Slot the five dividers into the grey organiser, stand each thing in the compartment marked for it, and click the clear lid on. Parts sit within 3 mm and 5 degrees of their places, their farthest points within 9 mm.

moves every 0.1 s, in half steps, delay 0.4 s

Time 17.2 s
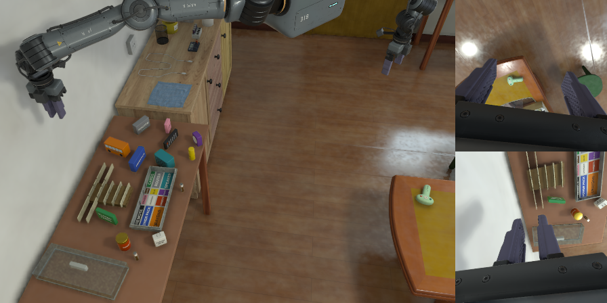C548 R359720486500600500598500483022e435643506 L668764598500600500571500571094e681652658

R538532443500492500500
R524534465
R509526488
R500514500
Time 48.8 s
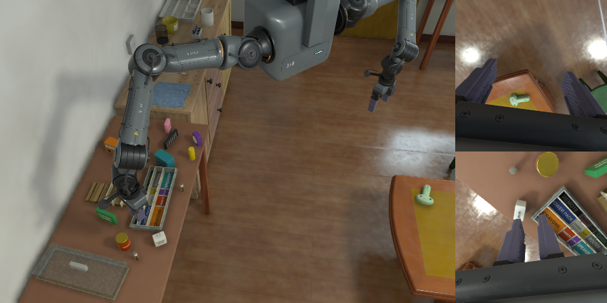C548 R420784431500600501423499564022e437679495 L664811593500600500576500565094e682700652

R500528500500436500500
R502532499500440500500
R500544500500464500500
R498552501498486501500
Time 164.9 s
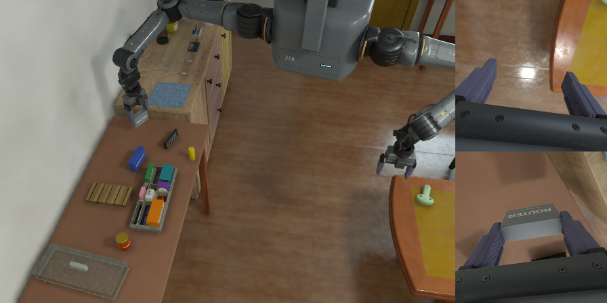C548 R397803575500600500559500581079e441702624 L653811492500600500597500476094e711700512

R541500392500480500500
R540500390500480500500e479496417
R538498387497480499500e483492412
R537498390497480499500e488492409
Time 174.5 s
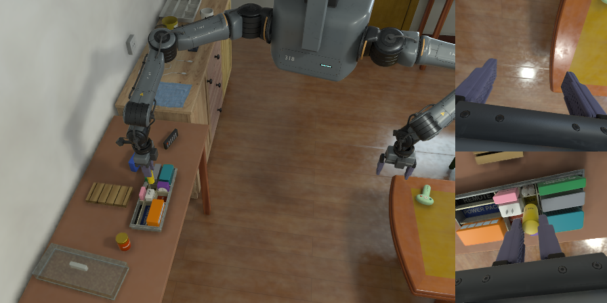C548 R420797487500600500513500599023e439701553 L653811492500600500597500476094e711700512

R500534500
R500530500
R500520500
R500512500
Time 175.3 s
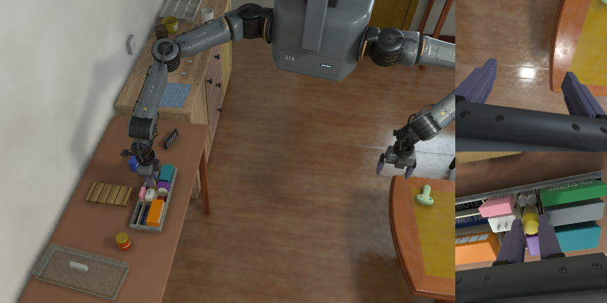C548 R421811487500600500512500599023e442709550 L653811492500600500597500476094e711700512

R500500500500500500512
hold
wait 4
R500498500
R500492500
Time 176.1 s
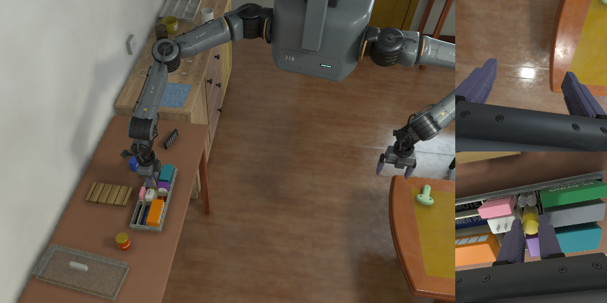C548 R421812487500600500512500599023e442710550 L653811492500600500597500476094e711700512

R500476500500496500500
R498456501500488500500
R501452525500476500503
R509468569500460500500e466462576
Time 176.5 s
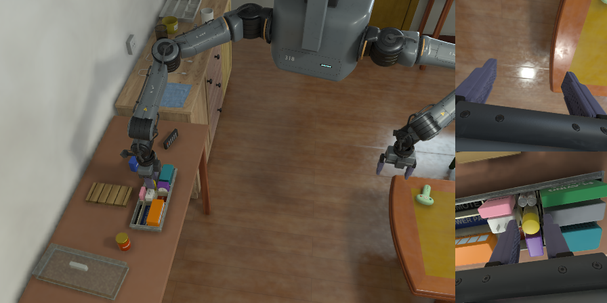C548 R421812487500600500512500599035e442709550 L653811492500600500597500476094e711700512

R513486604500452500500
R516496614500450500500
R517500615502448499500
R516500614502448499500
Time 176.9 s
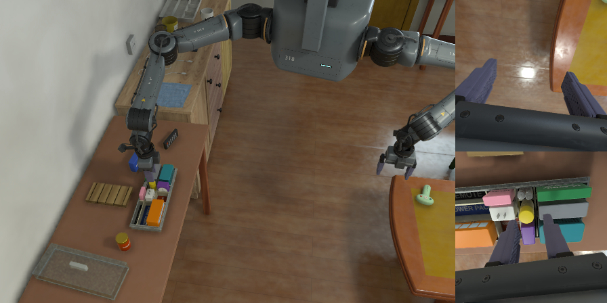C548 R421803491500600500498500600035e439705554 L653811492500600500597500476094e711700512

R516500614499450498500
R515500616499450498500
R516504614502450499500
R516508609502448499500
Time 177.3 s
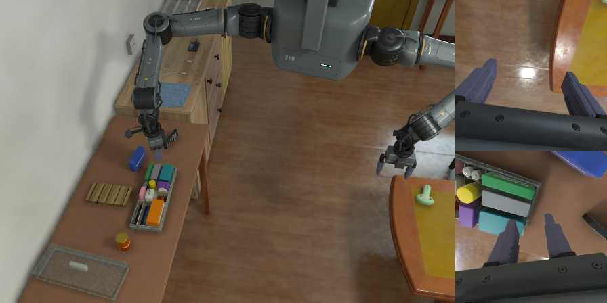C548 R425802517500600500460500592038e433700579 L653811492500600500597500476094e711699511

R513522588500452500500
R506544557500456500500
R504548526500468500500
R501536506500486500500
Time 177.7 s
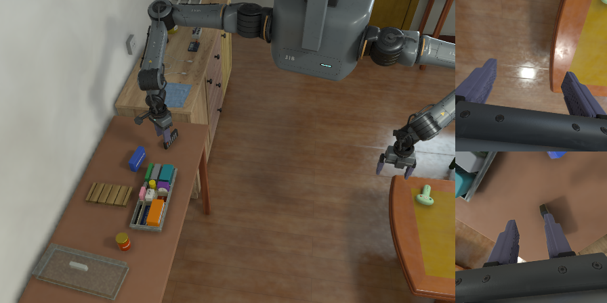C548 R428802542500600500428500570038e434701605 L653811492500600500597500476094e711699511

R498520501
hold
hold
hold
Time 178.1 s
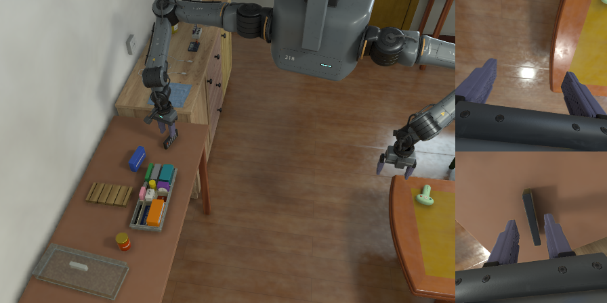C548 R430811553500600500412500547038e437702615 L653811492500600500597500476094e711699512

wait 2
R503502505
R506506510500498500500
R508514514
R507522512
R503522505
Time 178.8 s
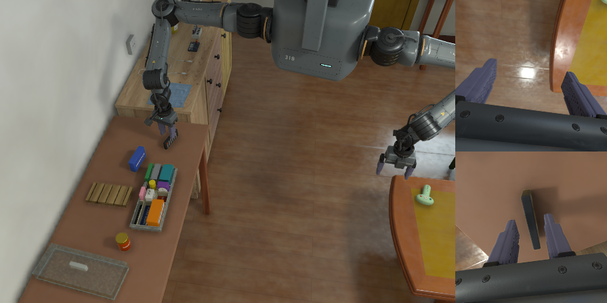C548 R430812553500600500412500547038e437703614 L653811492500600500597500476094e711699511

R501518502500500500471
R500512500
R500508500
hold
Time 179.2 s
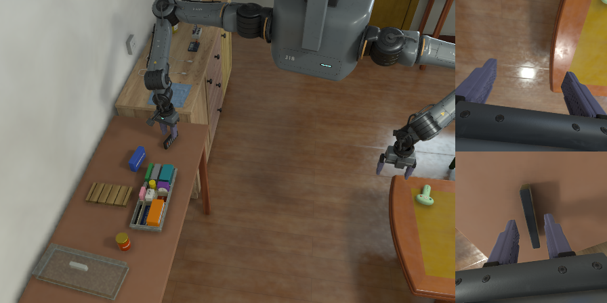C548 R431815555500600500411500546038e437703615 L653811492500600500597500476094e711699511

hold
hold
hold
hold
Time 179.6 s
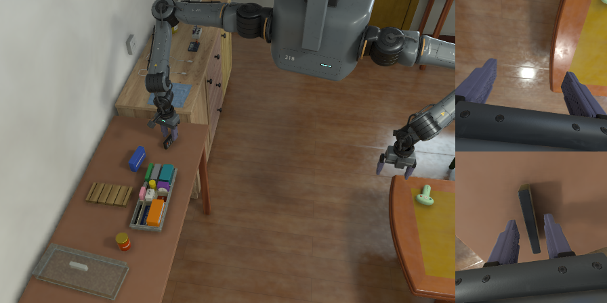C548 R431818555500600500411500546031e437703614 L653811492500600500597500476094e711699511

hold
R500494500
R500486500
R500468500
R499448498
R492426498500504500500
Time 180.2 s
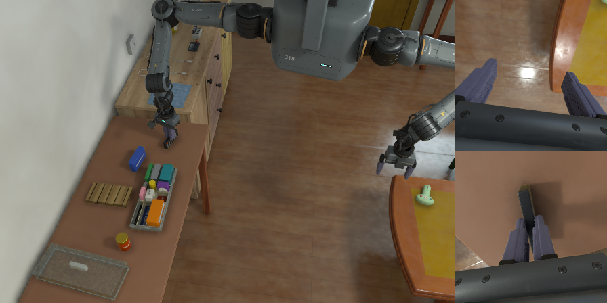C548 R431818555500600500411500546013e437703614 L653811492500600500597500476094e711699511

R478416499502510499500
R443438499502514499500e506500510
R407468497500514500500e495504487
R389488496500516500500
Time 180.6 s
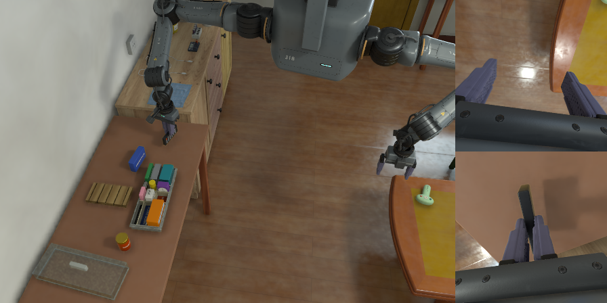C548 R431809555500600500411500546013e438702617 L653811492500600500597500476094e711699511

R385498494501516502500
R390502495501514502500
R399500495499514503500
R429504498499510503500
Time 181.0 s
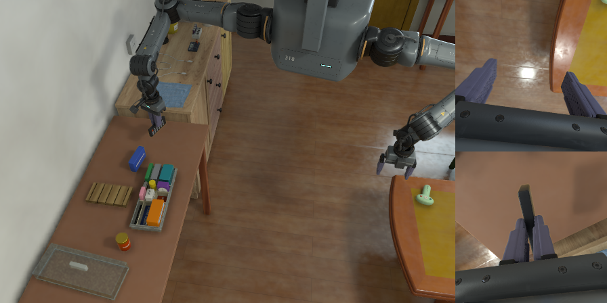C548 R416798555501600500417501555013e439702620 L653811492500600500597500476094e711700512

R462508499
R484506500500502500500
hold
hold
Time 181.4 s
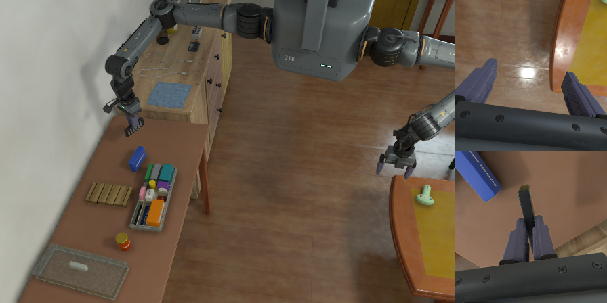C548 R393798554500600500423500564013e435702609 L652811492500600500597500476094e711700512

hold
B500500501
B500498508
B500494520
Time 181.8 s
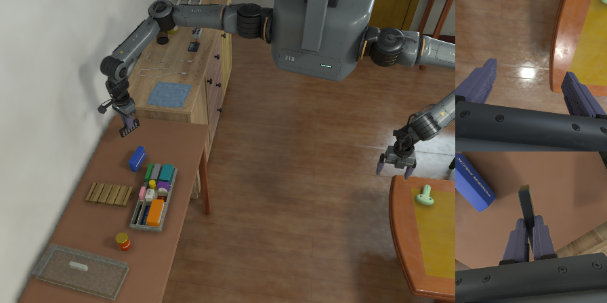C548 R390799554500600500424500565013e434702605 L653811492500600500597500476094e711700512

B499491533
B499488546
B499485557
B499482565
B499481570
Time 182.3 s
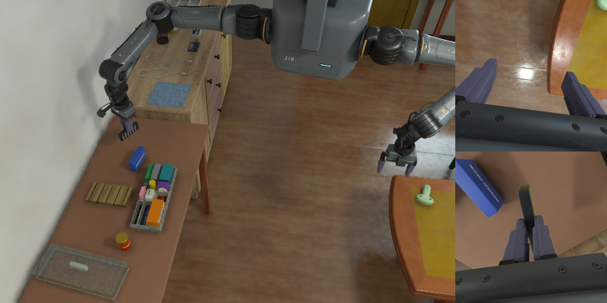C548 R389799547500600500422500562013e432702602 L654811496500600500598500480094e712700516

B500481572
B500481571
B499481568
B499483562
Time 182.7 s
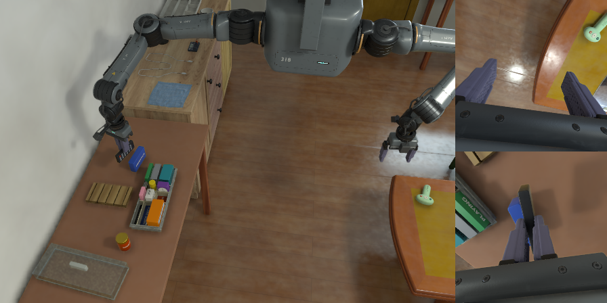C548 R391799516500600500412500547013e424702580 L661811514500600500600500498094e714700542

B500486554
B500489543
B499492530
B499495517
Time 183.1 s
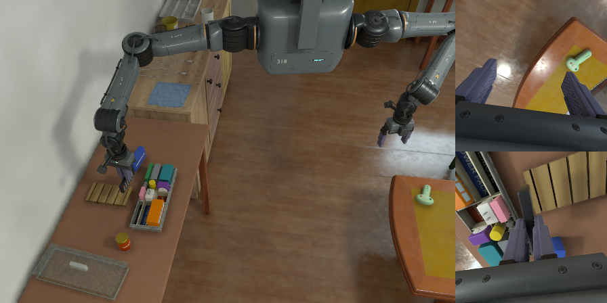C548 R400799480500600500404500527013e418702549 L664811536500600500598500519094e709700575

hold
hold
hold
hold
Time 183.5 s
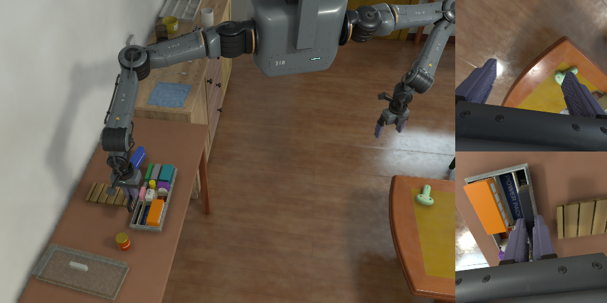C548 R408799461500600500401500515013e418702529 L663811549500600500595500531094e703700596

hold
R501502495
R503508489
R504524486500498500500
R503538489
